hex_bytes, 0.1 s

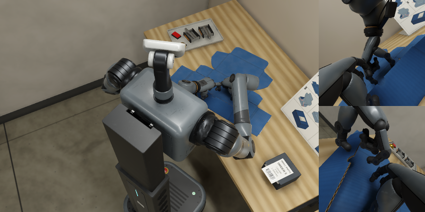R 298 1401 970, 0 100 0, -60 0 80, 46, tips 16 4 122, 27 89 124, 6 44 75, -13 40 67. L 211 1362 951, 29 94 17, -78 33 -53, 27, tips 20 -17 107, 27 -78 109, 6 -44 75, -13 -40 66. Base. Camera 2219, -4 84 54, 100 5 0

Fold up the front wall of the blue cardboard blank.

80080080080080080086880080080080080080080080080080080080084B8C47C274C806829B82800800800800800800800800800800800800800800800
